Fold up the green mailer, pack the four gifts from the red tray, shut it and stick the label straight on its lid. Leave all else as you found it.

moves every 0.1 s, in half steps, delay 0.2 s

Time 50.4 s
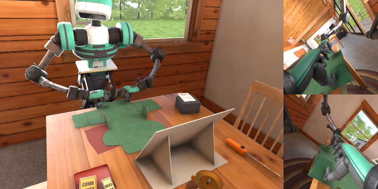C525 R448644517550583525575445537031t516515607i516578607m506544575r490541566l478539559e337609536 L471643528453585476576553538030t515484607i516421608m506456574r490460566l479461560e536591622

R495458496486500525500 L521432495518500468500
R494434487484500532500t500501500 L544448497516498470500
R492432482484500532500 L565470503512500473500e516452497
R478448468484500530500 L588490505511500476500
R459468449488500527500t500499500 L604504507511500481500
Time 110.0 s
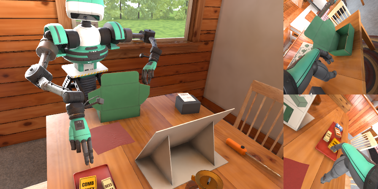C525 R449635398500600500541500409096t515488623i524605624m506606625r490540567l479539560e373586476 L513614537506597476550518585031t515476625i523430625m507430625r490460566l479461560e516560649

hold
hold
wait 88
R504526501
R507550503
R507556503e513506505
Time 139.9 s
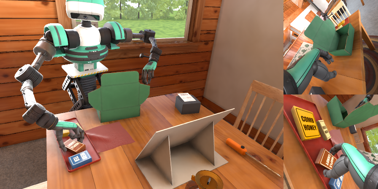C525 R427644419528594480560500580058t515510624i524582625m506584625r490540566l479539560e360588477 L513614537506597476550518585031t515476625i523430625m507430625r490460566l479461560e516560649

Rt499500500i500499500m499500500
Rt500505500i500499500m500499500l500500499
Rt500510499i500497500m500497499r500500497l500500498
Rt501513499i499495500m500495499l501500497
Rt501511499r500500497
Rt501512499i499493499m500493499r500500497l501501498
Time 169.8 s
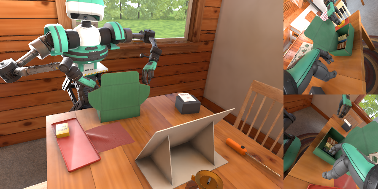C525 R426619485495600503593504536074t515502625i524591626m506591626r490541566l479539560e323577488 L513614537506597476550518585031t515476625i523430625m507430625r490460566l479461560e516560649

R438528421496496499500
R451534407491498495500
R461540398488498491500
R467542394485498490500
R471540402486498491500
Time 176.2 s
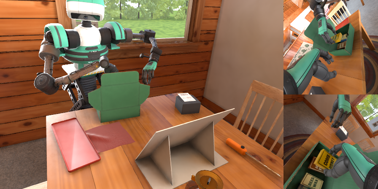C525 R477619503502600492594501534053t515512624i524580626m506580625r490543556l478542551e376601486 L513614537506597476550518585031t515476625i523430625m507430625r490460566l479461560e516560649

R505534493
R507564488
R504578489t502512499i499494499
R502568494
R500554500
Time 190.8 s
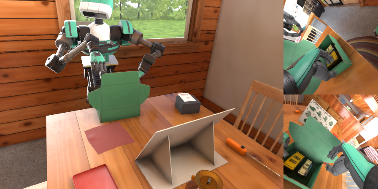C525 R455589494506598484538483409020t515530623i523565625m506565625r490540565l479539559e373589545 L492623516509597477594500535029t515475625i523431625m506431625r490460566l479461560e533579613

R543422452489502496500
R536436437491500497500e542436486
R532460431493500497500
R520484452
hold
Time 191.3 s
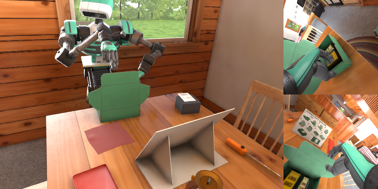C525 R468572483508597477534476409025t515527624i523567625m507567625r490541566l479539560e387574541 L492623516509597477594500535029t515475625i523431625m506431625r490460566l479461560e533578613

R499502497
R496502499
hold
R500506500t500503500i500497500m500497500 L500506500t500496500i500503500m500502500
R501522503t500506500i500495500m500495500 L501526498t500494500i500505500m500504500
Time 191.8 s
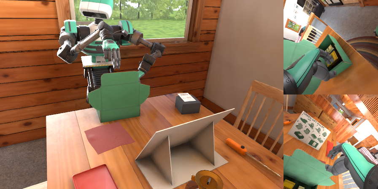C525 R470571478509597476534474409025t515527624i523567625m507567625r490541566l479539560e388573541 L492623516509597477594500535029t515475625i523431625m506431625r490460566l479461560e533578613

R500538504i500495500m500495500 L501548498i500505500m500504500
R502548505t500505500i500495500m500494500 L500556500t499495500i500505500m500504500
R502544505t500504500i500495500m500494500 L500550500t499495500i500505500m500504500
R502528505t500504500i500495500m500494500 L500530500t500495500i500505500m500504500
R501510503t500505500i500494500m500494500 Lt500495500i500505500m500504501
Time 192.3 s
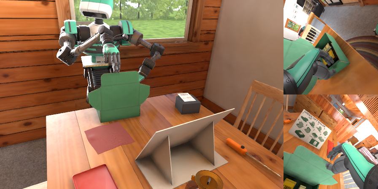C525 R470578479509597476534474409012t515533624i523561626m507560626r490541566l479539560e386578542 L492632516509597477594500535017t515469625i523438626m506436625r490460566l479461560e531582613

Rt500505500i500494500m500494500 Lt500494500i500506500m500505501
Rt500505500i500494500m500495500 L500502500t500494500i500501500m500505500
Rt500501499i500499499m500498499 L502506501t500499499i500500499m500507499
R499504502498500499500t501512495i499495497m499494496r500500499l500500499 L502510501t501488496i499508497m499506497r500500499l500500499
R497506509487500495500t502522490i498491495m499490493r500500497l500500497 Lt502478491i498513496m499510495r500500497l501500497
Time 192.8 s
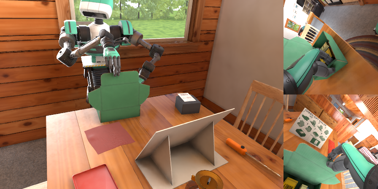C525 R470580479509597475534474409001t515538625i524554626m507553627r490541566l479539560e386579543 L492634516509597477594500535007t515464626i524441626m507442626r490460566l479461560e531583613

R492508521472500490500t503528487i497488495m498487492l501500497 Lt504470486i497516494m499513492
R490512526466500487500t503526488i497488495r500500497 Lr500500497l501499497
R491516524464500487500r500500497l501501498 Lr500500497l501500497
R490522522464500487500m504486492l500500498 Lr500500497l501500498
R490528520466500487500r500500497l500500498e453538517 Lr500500497l500500498
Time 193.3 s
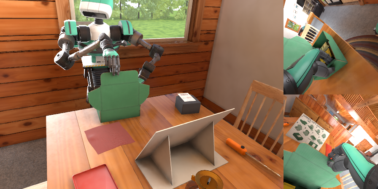C525 R469581483516589458531455416000t514540623i523553625m501553625r490541563l479539557e378588545 L492635516509597477594500535004t515462624i524443626m507443625r490460563l479461556e531583613

R494536517466500487500t504524489i497487494r500500497l500500498e457536518
R497542514466500487500t502522490i496485493l500501498 L500508500t504472487r500499497l500500498
R498550510467500490500t502520491i496483493m498483491r500501497l500501498
R500556506467500490500t503520490i497484493m498483491l500501498 Ll500499498
R502564501467500490500
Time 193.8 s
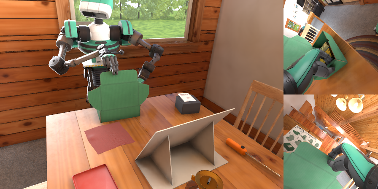C525 R467583487526568431523427436000t515545622i523557626m507556626r491541559l479540553e367598550 L492635516509597477594500535004t515462624i524443626m507443625r490460558l479461553e531583613

R503566497467500490500r499501499l500501499 Lr499499499
R505560493468500488500
R503554491466500487500e501516515 Lr500499499l500499499
R504552489466500487500t504523489i497486494m501484492r500501499
R507550486466500487500
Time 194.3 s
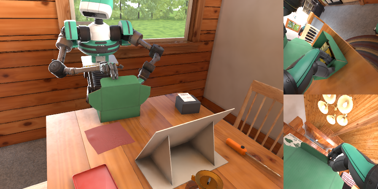C525 R467593487532541414514409462000t514543622i524556626m504556626r490542556l478542551e364605556 L492635516509597477594500535004t515462624i524443626m507443625r490459557l478460552e531583613

R509550482468500488500 Lm498512494r500499499l500499500
R511546481469498491500t503526487i497487495
R509534486481498495500
hold
hold
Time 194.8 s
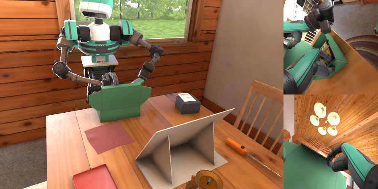C525 R468601484534509407503400492000t516542623i524556626m510557626r490543556l478542551e371606557 L492635516509597477594500535004t515462624i524443626m506443625r490457556l478458551e531583613

hold
R500498513520500510500t501514494i499494498m497491496 Lt502485495i498508497m500506497
R493482530537500516500t501500500i500499500m501500500 Lt501500500i500501500m500501500
R488470538545500517500t500499500i500501500m501501500 Lt500501500i500499500m500499500
R489464536547500517500t500499500i500502500m501502500e467500503 Lt500501500i500498500m500498500
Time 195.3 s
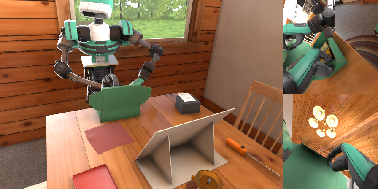C525 R468600485534515407505401486000t515541623i524556626m510557626r490543556l478542551e367607558 L492635516509597477594500535004t515462625i524443626m506443625r490457556l478458551e531583613

R492458527548500520500t500499500m500502500e485488490 Lt500501500i500498500m500498500
R490452522546500519500t500498500i500502500m500503500e494480481 L502496501t500502500i500497500m500497500
R471452527536496511500t500491500i500508499m500508499r500500503l501498502e480480484 L502458501499498502500t500509499i500492499m500491499r500500503l501502502
R447456527527492502500t500489500i499510499m498509499r500499504l501498503e450480490 L504420500500494504500i500492500m500491500r500501504l500501503
R425472502534484494500t500490501i499507500m497506499r500498507l500498505e422470492 L512412496504484512500t500507500i500494500m500494500r500502507l501502506
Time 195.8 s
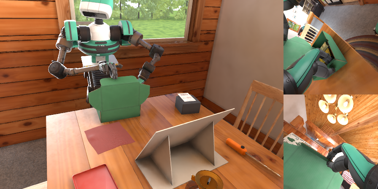C525 R465590494529555422519417448007t515538624i525559626m511560627r490543556l478542551e361605557 L492634516509597478594500535012t515466625i524439626m506439625r490457556l478458551e532582613

R414486472547478490500e405454490 L526430495509470521500i500498500m500499500l500500504
R414494455553474490500m498500500r500500504e398440492 L538450491512456530500r500500504l500500502
R417498454554474488500r500500502l501500502e405432497 L547460490512448536500r500500502l500500502
R421508455554480486500r500500502e420436502 L551466489513444539500r500500502
R425522455553486484500l501500502 L550466491513444539500
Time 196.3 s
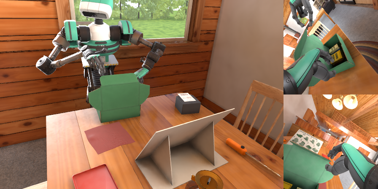C525 R445585491545576453526439425026t515527625i524568626m507568625r490541563l478539556e338593555 L498616515496599484581512558027t514474625i524432625m506432625r490459564l478460556e535577616

R431542451552494481500r500500502l500500502 L548466492513444539500r500500502l500500501e517486528
R439560445553500479500 L550468493513444539500e517484528
R454568440550504480500 L548468490513444539500
R472562432546508481500 L547470490513444539500l501501501
R500548421540508483500r500499500 L542478486513446539500
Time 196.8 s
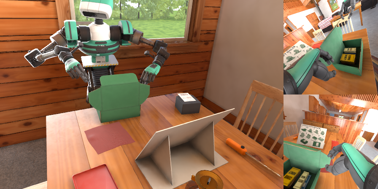C525 R428594479560579494525474407026t515526625i524568626m507568626r490541566l479539559e329586557 L510606512469594487535524590027t514474625i524432625m506432625r490459566l478460559e539575623

R521534416535508485500 L538486478513444539500
R523518444520504492500 L532496467515444540500
R511508481507502498500 L526504459515444540500
L519510456513444539500
L514512456512448536500e494492481
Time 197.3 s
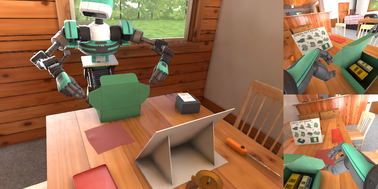C525 R429603463570571513519500402026t515527625i524568626m507568626r490540566l479539559e342588550 L519601506446581476479514597027t514474625i524432625m506432625r490459566l479461560e540574625

L507508470506466524500
hold
L501504498
hold
hold
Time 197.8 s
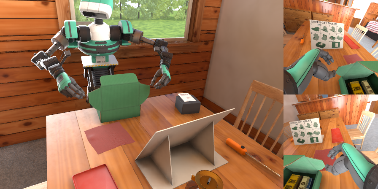C525 R429603463570571512518499402026t515527625i524568626m507568626r490540566l479539559e342588550 L521602498439570464450501586027t514474625i524432625m506432625r490459566l479461560e539573622

R500502500
hold
R507504503t500506500i500494500m500494500 L492504499500498500500t501494500i500505500m501504501
R516508508 L482506497500496500500
R526510512498502499500t500506500i500493500m500494500 L474510495500496500500t500494500i500505500m500505500
R529510513t500505500i500493500m500494500 L470510493500496500500t500495500i500505500m500506500
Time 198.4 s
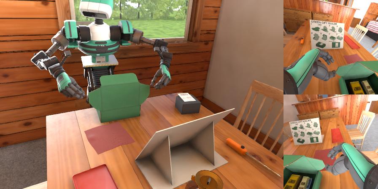C525 R430603464570571512518499402021t515529625i524565626m507565626r490540566l479539559e343588550 L520602498439571463449501586022t515471625i524435626m506434626r490459566l479461560e539573622

R527510512t500505500i500493500m500494500 L470510493498496499500t500495500i500505500m500506500
R528510510498502499500t499505500i500493500m500494500 L470510493498494499500t500495500i500506500m500505500
R522508508t499506499i500493499m500494499 L476510495t500495500i500506500m500506500
R511506506501502498500t500506499m499499499 Lt500495500i500506500m500506500
Rt500501499i500498499m499498499 Lt500495500i500506500m500506500
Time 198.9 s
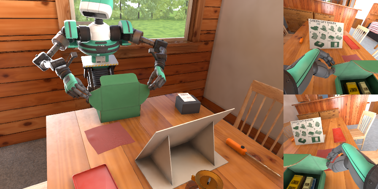C525 R437605467570571510516498401003t515537625i524554626m507556626r490540566l479539559e345590550 L513605496441570460445502584006t515463625i524443626m506442626r490459566l479461560e538574620

R501502503500500500500t502509497i499495498m499495498r500500499l500500499 Lt500495498i499502499m500503498r500500499
R500504506500508500500t502517493i497491496m499490495r500500497l501500497 L496504505500492500500t501487495i498505497m499506496r500500497l500500498
R498504516498524499500t503523490i497488495m499489494 L491506514498476499500t503479490i497508495m499510493
R495504526494536498500t503522491r500500497l501501497 L486504525496464499500t503478490i498509496m499511494r500500497l501500497
R494504532495538496500m500489495r500500497l501500498 L483504528494462500500i498510496m499512494r500500497
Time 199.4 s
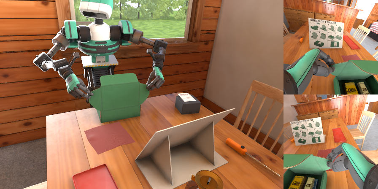C525 R438606468571570507511498401000t514540624i524552625m506554625r490540564l479539558e343591551 L512605496443570457442502581000t515460624i524447625m506445626r490459565l479461558e539575622

R498504533496538494500t504521491r500500497l500500498e487524523 L480504525494464500500l501499497
R502506535496536494500i496490496r500500497l500500498 L476506523493466502500m498513493r500500497
R508506537496534494500 L473506522493466502500l500500498
R511506538496532494500m498488493r500501497l500501498 L467506520493468502500t504480492r499500497l500500498
R516506538496530494500 L464506516495470502500
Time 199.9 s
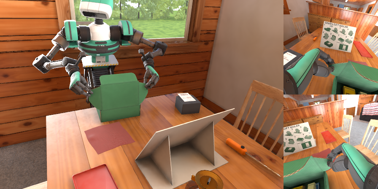C525 R436606474570568480478494403000t514541623i524551625m507555626r490540560l479540554e341599558 L509606502461568438419506558000t514458623i524448625m507444626r491459561l479460555e538581626

R521506536496528494500t504520492i497487494m499488494l500501498 L461508513495472502500r500499497l500499498e481522476
R523508534496526494500m500490495r499501498 L460510511493476502500
R526508533496524494500 L459510508494478500500i496512495m499510495
R529508530495522496500i494486494m499493497r500501499l500501499 L458510504496480500500t502479491m499508497r499499499l500499499
R533508527495518496500 L458510499495482502500
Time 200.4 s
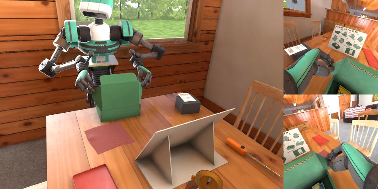C525 R439607482565564459452492412000t517539624i526553626m507551624r490541557l478541551e348607562 L502606506479563425406508534000t516459624i524446626m506448624r490459557l479459552e533587621

R535508521495514496500t500523490m499496498r500502499e540512502 L460512494496484500500
R536508518497510497500i496483493 L461512490496488500500
R530508511499506497500t499523490i497484493m500497498 L467512490t500478490i499514495m501505497r500499499
L478512492
R515508506 L483510494502504501500t495479491
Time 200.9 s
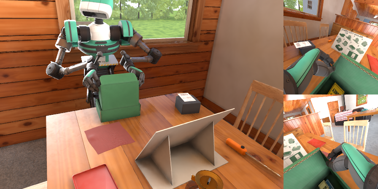C525 R445607487560559446439490421000t519539625i523556627m506550624r490543556l478542551e358611564 L494606506492559419402510517000t519460624i522442626m505449624r490458556l478459551e526593614

Rt496522490m500496499
R514508503500494500500 L484508492
Lt492480491
Rt494522490m500497499
hold
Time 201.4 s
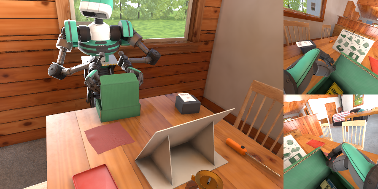C525 R446607487558559444437490423000t519539624i524557627m506551624r490543556l478542551e359611564 L494607506494559419402510515000t521459624i524441627m507447625r490457556l478459551e525593613

R510512508501494498500 L484512498499508502500t491480491
R506520519495494496500 L479522509496508500500
R503528527491494495500t493522490m500498500 L477530517493508497500t490480491e505508515
R503534527491494497500 L476534519491508497500e504508517
R504536525491494497500 L477538515491506497500e501512515
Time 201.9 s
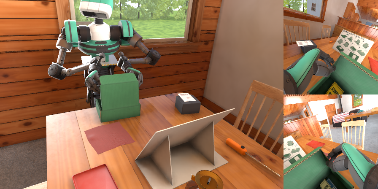C525 R445609490559555441436488424001t519539624i524557627m507552624r490543556l478542551e356613567 L493608508495555417402512514001t519460624i525441627m507447625r490457556l478459551e525595615

R504538523491494497500t493521490m499496498 L478540513493506497500
R505542521493494497500 L480544514493506497500t491480490m499506497
R506544519493494497500 L481546510493508497500
R507544515493494497500 L482548508494508498500
R507546515493494497500e487504512 L485548507495506496500
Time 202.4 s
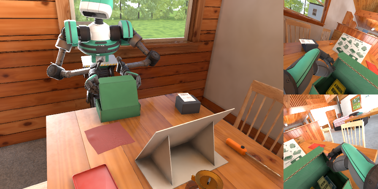C525 R443616495561546435435483426001t516539624i524558627m506552625r490543556l478542551e351616573 L491615513498545411402517511001t516460624i525441627m507447625r490457556l478459551e525598620

R506544513493496497500 L485548505493506495500
R507544511493496497500 L486548503493506497500
R504538506494496498500 L491540501496504499500
R501524503498500499500 L497528501500500500500e496502499
R498516499502502501500 L500518500504498501500e500496496
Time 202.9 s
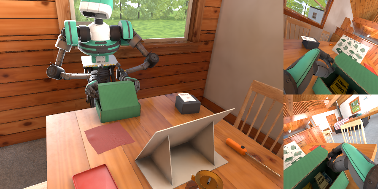C525 R441624498562537431433479429002t515539624i524559627m506552625r490543556l478542551e349618577 L490622516499536407403521509002t514461624i525441627m506446625r490457556l478459551e523603623

R503510499 L499514497
R504508500502496501500 Lt497480492m499506498
Rt497521491i496480492
hold
Rm500497499 Lt498480491i495517493m500506497
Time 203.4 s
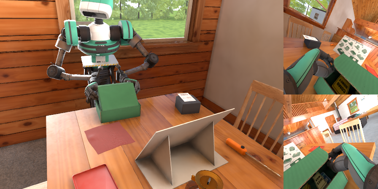C525 R440625498561536430431481430001t514539624i526557627m506552625r490543556l478542551e349618578 L490623517501536407402520507001t513460624i525442627m506447625r490457556l478459551e523602622

R510504502
hold
Ri490480492m500499500
Lt499480491i497519492
L495508496t499488496i499511496m500503499
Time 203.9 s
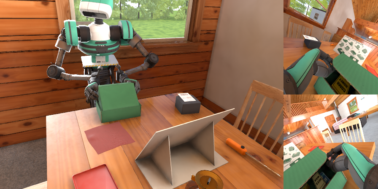C525 R440625497561537430431481430000t515539624i528556627m506551625r490543556l478542551e349618578 L490624517501536407402520506001t513460624i523442627m506447625r490457556l478459551e523602622

L495506496t500499500i499501500m500501500
Rt498521491i494479491m500497498 L495504496t500501500i499499500m500499500
L497504497t499501500i499499500m500498500
Lt499501499i499499499m500497499
Rt499523491i490482492m499493496 Lt499502499i499499499m500497500
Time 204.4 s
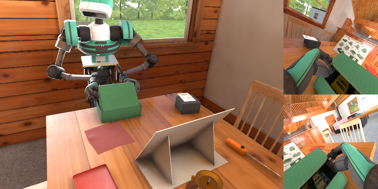C525 R441625497561537430431481430000t516537625i529555626m506550624r490543556l478542551e349618578 L490623516500537407402520507006t514463625i524438627m506446625r490457556l478459551e523602622

L497504507t500508499i499495498m500492500r500502502l500501502
Ri493481491m500495497 L493500531t501513500i500490498m500487500r500502506l500502505
Rt498522491i501484494m500494497 L491498546503506497500t501517501i500486498m500483500r500500505l500501504
L500496545511514493500t501518501i500482498m500483500r500500503
L514492531519526490500t501514500i501487500m500486500r500500502l501501503
